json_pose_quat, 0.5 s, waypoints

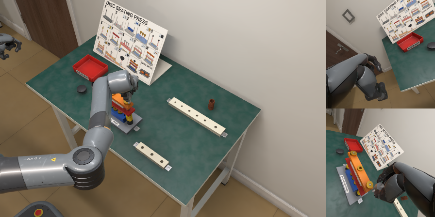R 674 -140 245, 0 0 -100, 82 57 0, 20, tips 17 28 123, 25 64 125, 6 65 124, -14 43 56. L 491 469 204, 1 -1 -100, -97 -26 0, 19, tips 17 -22 108, 26 -70 109, 6 -44 75, -13 -40 67. Base. Camera 169 -817 1222, 45 42 -79, 69 -72 0
{"right": {"position": [0.674, -0.140, 0.245], "rotation": [0.002, -0.464, -0.886, -0.001], "gripper": 0.020, "thumb": [0.017, 0.028, 0.123], "index": [0.025, 0.064, 0.125], "middle": [0.006, 0.065, 0.124], "ring": [-0.014, 0.043, 0.056]}, "left": {"position": [0.491, 0.469, 0.204], "rotation": [0.002, 0.792, -0.610, 0.004], "gripper": 0.019, "thumb": [0.017, -0.022, 0.108], "index": [0.026, -0.070, 0.109], "middle": [0.006, -0.044, 0.075], "ring": [-0.013, -0.040, 0.067]}, "base": [0.000, 0.000, 0.000]}

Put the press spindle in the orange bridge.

{"right": {"position": [0.675, -0.040, 0.249], "rotation": [0.001, -0.410, -0.912, -0.002], "gripper": 0.005, "thumb": [0.019, 0.046, 0.118], "index": [0.024, 0.054, 0.122], "middle": [0.006, 0.057, 0.121], "ring": [-0.013, 0.043, 0.056]}, "left": {"position": [0.491, 0.469, 0.205], "rotation": [0.002, 0.792, -0.610, 0.005], "ring": [-0.013, -0.040, 0.066]}}
